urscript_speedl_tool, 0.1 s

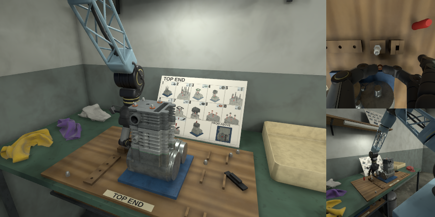R -117 393 641, 0 100 2, 44 -2 90, 8, tips 0 -18 158, 30 105 170, 0 14 160, -30 109 170. Base. Camera 442, 0 35 94, 100 1 0

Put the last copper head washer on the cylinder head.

speedl(in_tool([0.036, 0.016, -0.272, -0.04, 0.06, 0.22]), a=5)
rq_move(255)
set_thumb([0.000, 0.000, 0.000])
set_index([0.000, -0.015, 0.009])
set_middle([0.000, 0.000, 0.000])
set_ring([0.000, 0.000, 0.000])
set_base([0.000, 0.000, 0.00])
